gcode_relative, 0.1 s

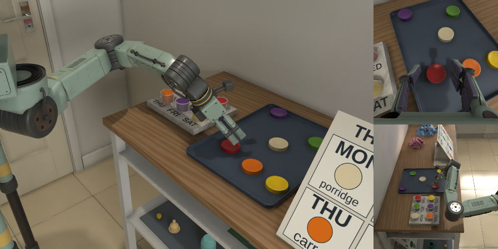R 747 -125 69, 60 -6 -80, -9 -100 0, 68. Base. Camera 293 -853 629, 33 77 -54, 92 -40 0

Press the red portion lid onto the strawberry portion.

G4 P0
